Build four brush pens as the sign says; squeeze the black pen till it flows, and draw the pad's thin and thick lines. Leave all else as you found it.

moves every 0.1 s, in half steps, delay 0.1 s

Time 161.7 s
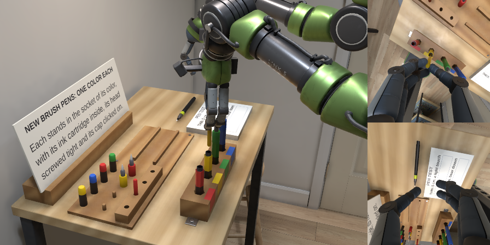C528 R513610540500600499600500493030t500476645i512523647m488523646e598561486 L515601444498600491484508598000t500508645i512489647m488495645e576562369

L502512500496500502500
L502520502494500501500
L504526502494500501500
L504528500
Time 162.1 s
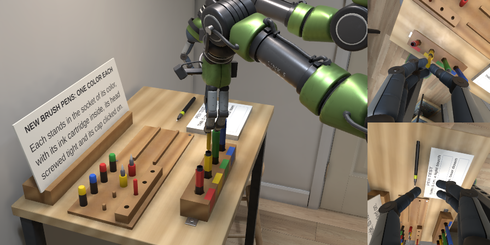C528 R513610540500600499600500493030t500476645i512523647m488523646e598561486 L515603445497599489484511598000t500508645i512490647m488495645e576562370

L502530498
L502530498
L502530498
L502530498
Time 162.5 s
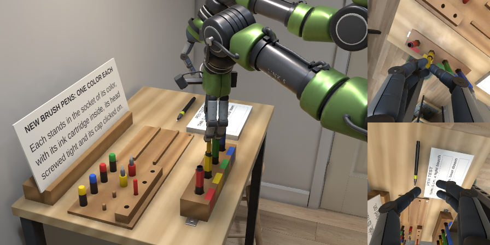C528 R513610540500600499600500493030t500476645i512523647m488523646e598561486 L515610445496599487484512598000t500508645i512490647m488495645e576562369

L500528498
L500526498
L502520498
L502514498
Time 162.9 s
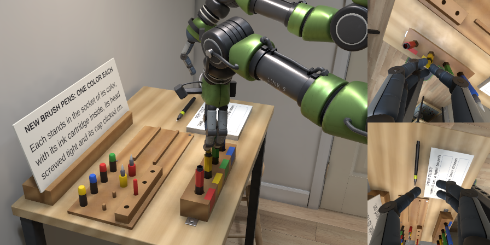C528 R513610540500600499600500493030t500476645i512523647m488523646e598561486 L515615445496599487484512598000t500508645i512490647m488495645e576562369

hold
hold
hold
Lt500497499i500505498
L502500498t500499500i500502500
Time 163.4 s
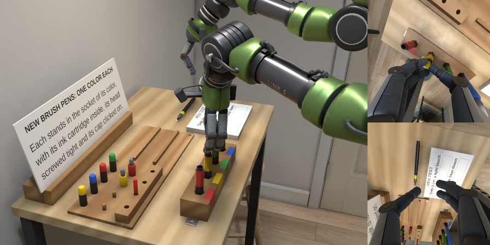C528 R513610540500600499600500493030t500476645i512523647m488523646e598561486 L515615445496599487484512598000t500508645i512490647m488495645e576562369

Lt500501500i500499500m500499500
L502498498t500502500i500498500m500497500
L502496498t500503499i500497499m500496500
L500492498t500504499i500496499m500495500
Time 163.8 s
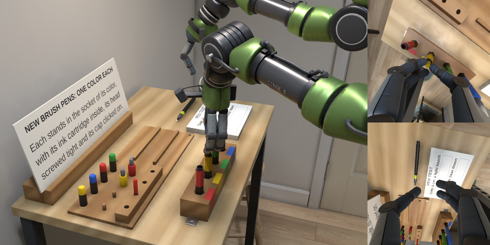C528 R513610540500600499600500493030t500476645i512523647m488523646e598561486 L515615445496599487484512598003t500511645i512487647m488493645e577562369

L500484498t500507500i500495500m500492501
L496472500i500497500
L476462500502498500500t500507500i500495500m500491501
L450464502504496498500t500505500m500493501
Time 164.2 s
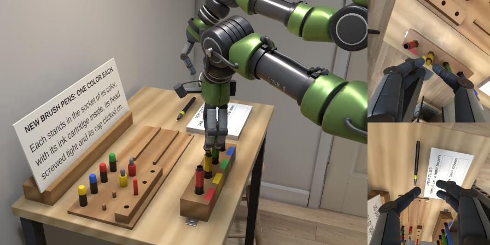C528 R513610540500600499600500493030t500476645i512523647m488523646e598561486 L514611445496599488484512598016t500518645i512483646m488485646e576562370

L421486503504494498500
L403514505504492498500
L393534504506492499500
L391538504506492499500
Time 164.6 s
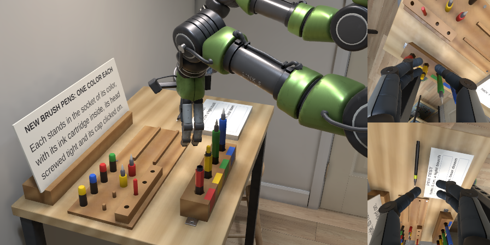C528 R512610540500600499600500493030t500476645i512523647m488523646e598561486 L498612446498600490480509598023t500521645i512480646m488480646e568562378

L391540504506492499500
L391538504506492499500
L395538503506492499500
L401534503506492501500
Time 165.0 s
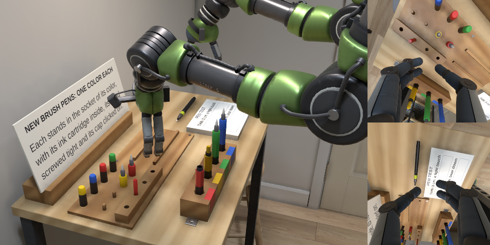C528 R512610540500600500600500493030t500476645i512523647m488523646e598561486 L480619447501600494476506597023t500521645i512480646m488480646e558560384

L424526501
L448518501504496500500
L476508500
L492502499
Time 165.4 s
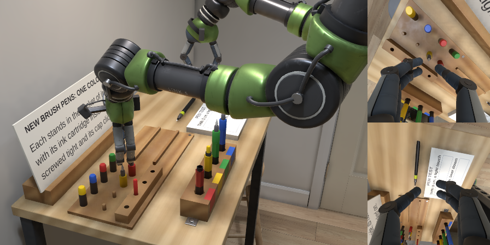C528 R512610540500600499600500493030t500476645i512523647m488523646e598561486 L466624448502600496472504596024t500521645i512480646m488480646e545556389

hold
hold
hold
hold
hold
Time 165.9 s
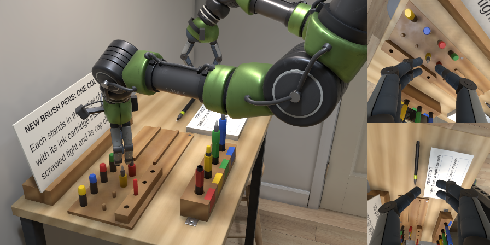C528 R513610540500600499600500493030t500476645i512523647m488523646e598561486 L466624448501600497472504596024t500521645i512480646m488480646e545556389

L502510498
L502522498
L502540498
L502550500
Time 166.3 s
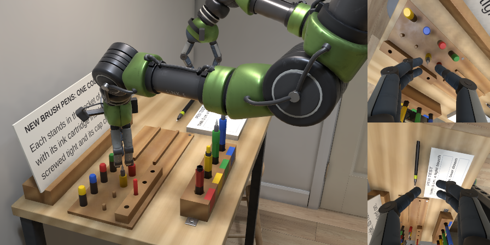C528 R512610540500600499600500493030t500476645i512523647m488523646e598561486 L466626448501600497472504596024t500521645i512480646m488480646e544556390

L502550500
L500542500500500502500
L500532498
L502522498
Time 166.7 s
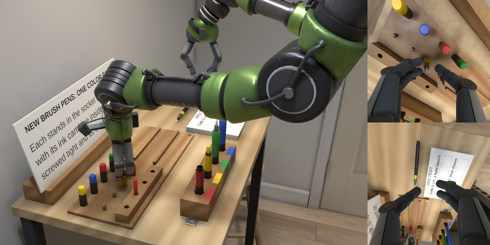C528 R512610540500600499600500493030t500476645i512523647m488523646e598561486 L466635448501600496472504596024t500521645i512480646m488480646e542555391

L502512498
L502504498
hold
Lt500496500i500504500m500504500
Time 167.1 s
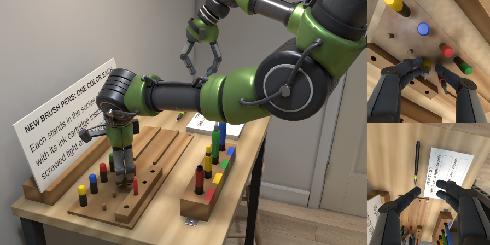C528 R513610540500600499600500493030t500476645i512523647m488523646e598561486 L466638448501600496472504596024t500521645i512480646m488480646e542555391

hold
Lt500496500i500504500m500505500
Lt500496500i500505500m500505500
Lt500496500m500505500
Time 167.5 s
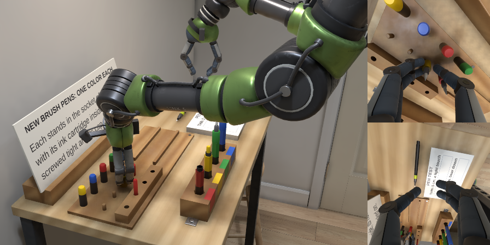C528 R513610540500600499600500493030t500476645i512523647m488523646e598561486 L466638448501600496472504596015t500517645i512484646m488485646e542555391

Lt500496500i500505500m500505500
Lt500496500i500505500m500505500
Lt500501500i500502500m500499500
Lt500497499i500502499m500503499
Lt500494497i500504498m500505498
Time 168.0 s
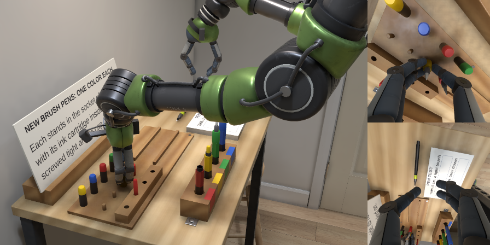C528 R513610540500600500600500493030t500476645i512523647m488523646e598561486 L466638448501600496472504596009t500514646i512488647m488488647e542555391

hold
Lt500494498i500504498m500505498
hold
Li500505498
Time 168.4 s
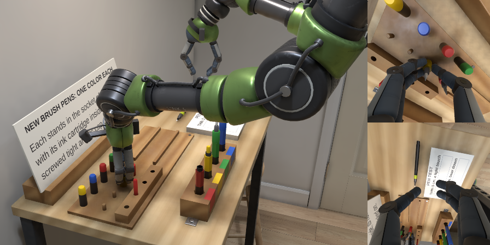C528 R512610540500600499600500493030t500476645i512523647m488523646e598561486 L466638448501600496472504596007t500512645i512488646m488489647e542555391

Lm500505498
hold
Lm500506498
Lt500494498
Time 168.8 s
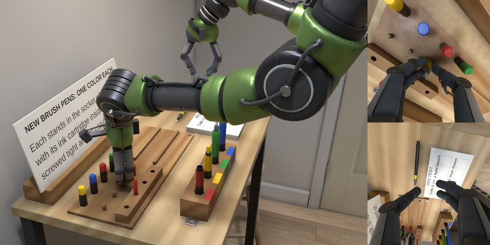C528 R513610540500600499600500493030t500476645i512523647m488523646e598561486 L466638448501600496472504596007t500512645i512488646m488489647e542555391

hold
hold
L502486498i500506498
L502470498
L502448498t500493497
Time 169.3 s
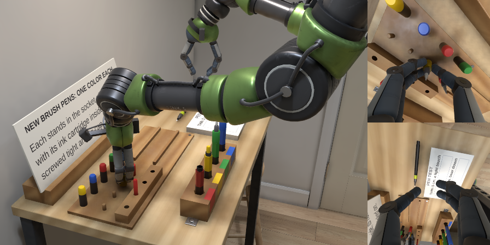C528 R512610540500600499600500493030t500476645i512523647m488523646e598561486 L466636448501600496472504596006t500512645i512488646m488489647e543555391

L504432498
L512412499m500507497
L526402496500496500500i500506498
L559412495500490500500
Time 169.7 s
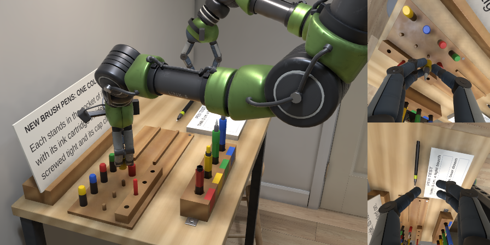C528 R512610540500600499600500493030t500476645i512523647m488523646e598561486 L468621448500600497471503596006t500512645i512488646m488489646e547557388

L587432492500486500500
L607450490498484500500
L615460490498482500500
L617464490500480498500
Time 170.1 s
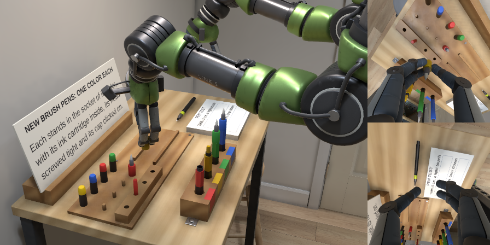C528 R513610540500600499600500493030t500476645i512523647m488523646e598561486 L485610447500600496462504593006t500512645i512488646m488489646e562561381

L615466490500482498500
L613472490500484498500
L607480492500488500500
L585490492500492500500
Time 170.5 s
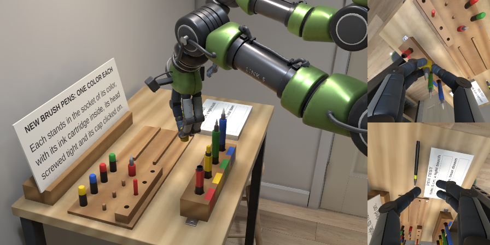C528 R513610540500600499600500493030t500476645i512523647m488523646e598561486 L506605445501600496453504588006t500512645i512488646m488489646e575562372

L559498493
L530500497
hold
L504500498
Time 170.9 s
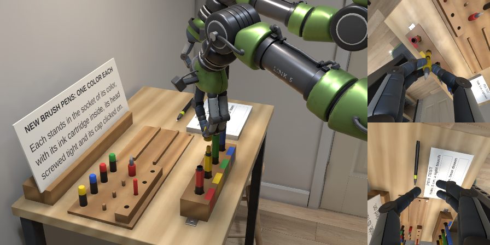C528 R513610540500600499600500493030t500476645i512523647m488523646e598561486 L513605445501600496451503587006t500512645i512488646m488489646e578562367

L502500498
hold
hold
hold
hold
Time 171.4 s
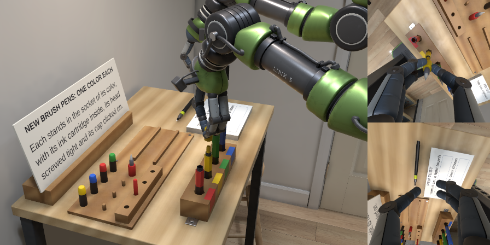C528 R513610540500600499600500493030t500476645i512523647m488523646e598561486 L513605445501600496451504587006t500512645i512488646m488489646e578562367

hold
L502508498498500498500t500491497i500508497m500508497
L504518498498500496500
L504528498t500491496
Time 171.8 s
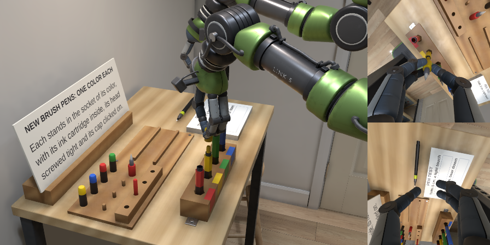C528 R512610540500600499600500493030t500476645i512523647m488523646e598561486 L514607445502600496452505587006t500512645i512489646m488489646e578562368

L502532498
L502530498
L502526498500500500500
L502520498
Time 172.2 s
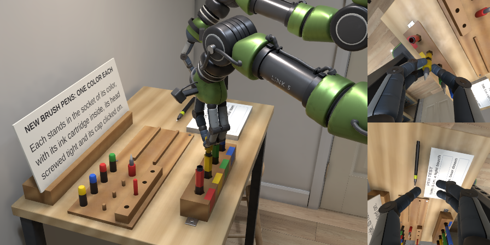C528 R513610540500600499600500493030t500476645i512523647m488523646e598561486 L514612445503600495452505587006t500512645i512489646m488489646e578562367

L502516498500502500500
L502508500500512500500
L502502500500528500500
L504502498500554500500
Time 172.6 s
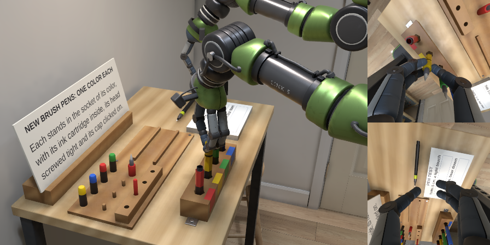C528 R513610540500600499600500493030t500476645i512523647m488523646e598561486 L514614445503600495458506591005t500512644i512488646m488489646e578562368

L504502496500578500500
L504502498500602500500
L504502498500616500500
L504500498500624498500
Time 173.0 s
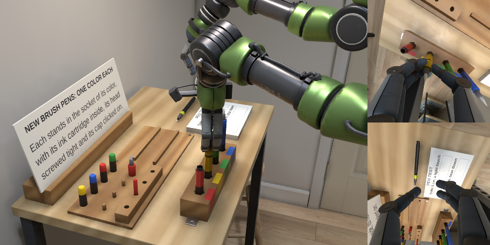C528 R513610540500600500600500493030t500476645i512523647m488523646e598561486 L514614444499600494513507599005t500512644i512488646m488489646e575562371

L504500496500626498500
L504500496502618498500
L504500496502604498500t500494498i500506498m500507498
L504500498500578498500t500498499i500502499m500502499
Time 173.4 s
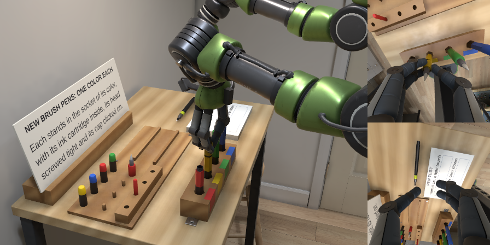C528 R512610540500600499600500493030t500476645i512523647m488523646e598561486 L515614444495600496576506565006t500512644i512488646m488489646e568562377

L504500498500554498500t500501500i500499500m500499500
L502500498498528500500t500502500i500498500m500498500
L502500500498508504500t500503500i500497500m500496500
L504500502493492515500t500504500i500496500m500495500
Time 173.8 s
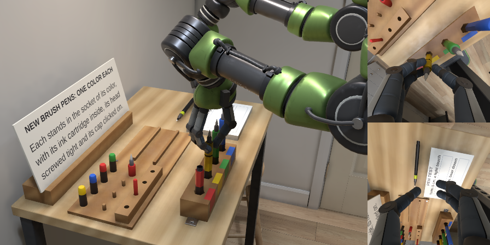C528 R513610540500600499600500493030t500476645i512523647m488523646e598561486 L515614444494600497589507546010t500514645i512486646m488487646e566561380

L506500503486480527500t500498501i500499500m500499500
L506500503479472536500m500499500
L506502505474468542500i500499500
L506502505472470540500t500495500i500499500
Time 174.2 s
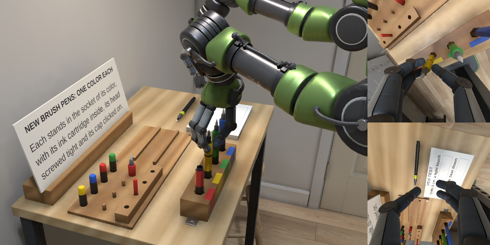C528 R513610540500600500600500493030t500476645i512523647m488523646e598561486 L515614445476596482577530556011t500513646i512485646m488485647e569562378

L506502503473476534500t500499500
L504500500482498522500t500496498i500504499m500504499
L504500498493524511500t500493496i500508497m500508497
L505500492500558504500t500490496i500510497m500510497
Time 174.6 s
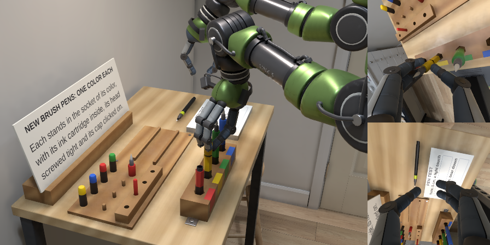C528 R512610540500600499600500493030t500476645i512523647m488523646e598561486 L515615445462588470569548554009t500511645i512484646m488485647e570562379

L505500488500586500500m500509497
L503500486500612500500t500492497
L501500486500628500500
L499500486500638500500
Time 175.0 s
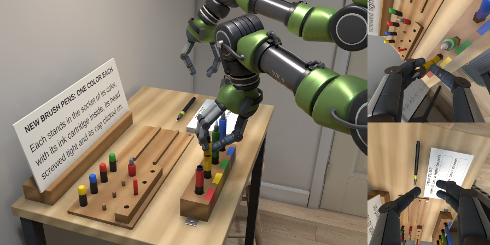C528 R513610540500600499600500493030t500476645i512523647m488523646e598561486 L515615444452588499588548502008t500510645i512485647m488485646e574562372

L497500488500640500500
L497500490500640500500
L495500491502638502500
L493500493502636502500
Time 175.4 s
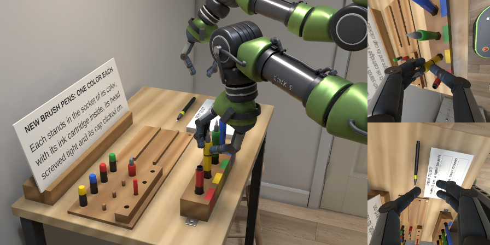C528 R513610540500600499600500493030t500476645i512523647m488523646e598561486 L515615443468588536558548435008t500510645i512485647m488485646e577562368

L492500495500636502500
L492500499500636502500
L490500501500640502500
L490500503500642500500
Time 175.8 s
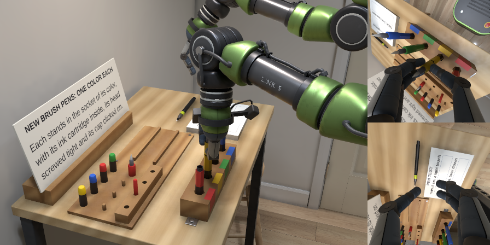C528 R512610540500600500600500493030t500476645i512523647m488523646e598561486 L514615443501587549499549413008t500510644i512485647m488485646e576562370

L491498505500642500500
L493498509502642500500
L495498510502642502500
L497498510502642502500
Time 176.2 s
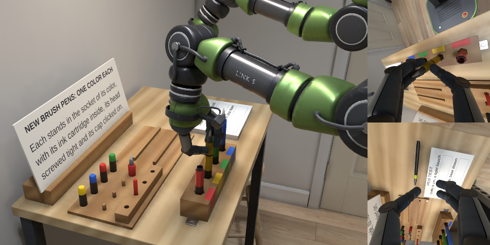C528 R512610540500600500600500493030t500476645i512523647m488523646e598561486 L513615443539587530431549446008t500510644i512485647m488485646e568562377

L501498510502640500500
L503500510500632500500t500493497i500510496
L505500509500618500500t500494498i500508497m500508497
L504500504500592500500t500498499i500503499m500503499
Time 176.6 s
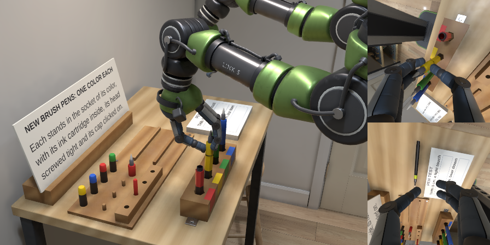C528 R512610540500600499600500493030t500476645i512523647m488523646e598561486 L513615445547587486416549524008t500510644i512485647m488485646e561560385

L504498502502566500500t500501500i500499500m500499500
L504500500502538500500t500501500i500498500m500498500
L502500498t500502500i500497500m500497500
Lt500504500i500496500m500496500
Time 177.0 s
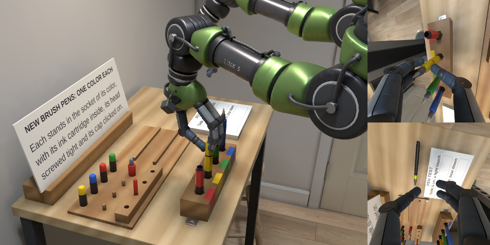C528 R513610540500600499600500493030t500476645i512523647m488523646e598561486 L513615445540588473427548549012t500512645i512482647m488483647e561560387

Lt500508501i500495500m500494500
Lt500508501
Li500500499m500499500
Lt500502500m500501500
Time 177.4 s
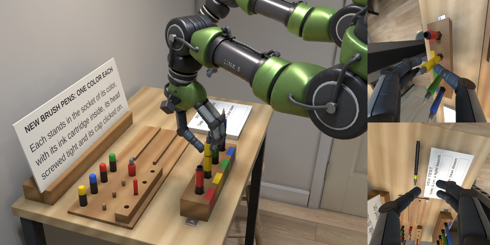C528 R513610540500600499600500493030t500476645i512523647m488523646e598561486 L513615445540588473427548549025t500521645i512479647m488479647e561560387

Li500502500
L502496496500488500500
L501496494500472500500
L499496490500444500500
L499498488500418500500
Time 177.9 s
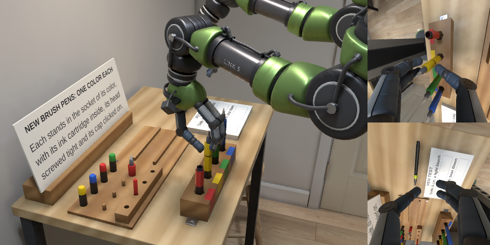C528 R513610540500600499600500493030t500476645i512523647m488523646e598561486 L513615445543587478422548541024t500521645i512480647m488480647e561560386

L499498488500392500500
L501498488500374500500
L503500486500364500500
L505500486500360500500
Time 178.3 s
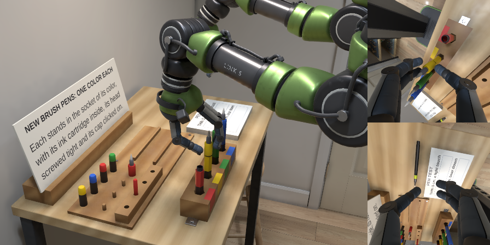C528 R512610540500600499600500493030t500476645i512523647m488523646e598561486 L513614443548587510414549482024t500521645i512480647m488480647e565561381

L509500489498360500500
L511500491498360500500
L511500493500358500500
L510500495500358500500
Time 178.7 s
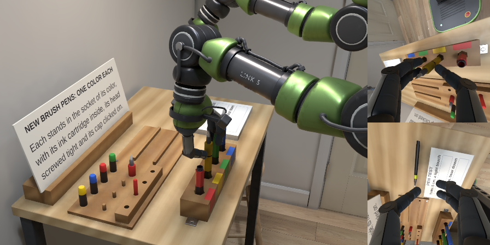C528 R513610540500600499600500493030t500476645i512523647m488523646e598561486 L514615443523587543459548423024t500521645i512480647m488480647e573562373

L512498499500360500500
L512498501500364500500
L510498501500364500500
L510500503500366498500
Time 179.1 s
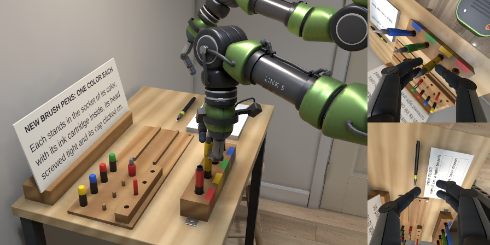C528 R513610540500600499600500493030t500476645i512523647m488523646e598561486 L515614443481587545533549419024t500521645i512480647m488480647e578562368

L508500505500364498500
L507500507500362498500
L505498509500358500500
L503498510500358500500i500501500m500501500
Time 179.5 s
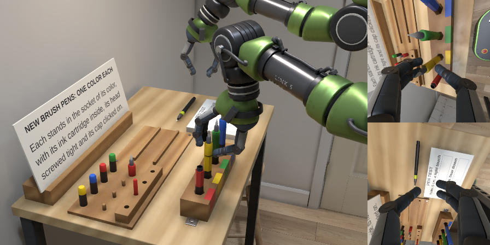C528 R513610540500600500600500493030t500476645i512523647m488523646e598561486 L515615444454587515583548472024t500521645i512480647m488480647e575562370

L501500508500366500500t500495500i500505500m500505500
L501500506500378498500i500505500m500505500
L500498504500402498500i500505500m500505500
L500498504502428500500t500495500i500506500m500505500
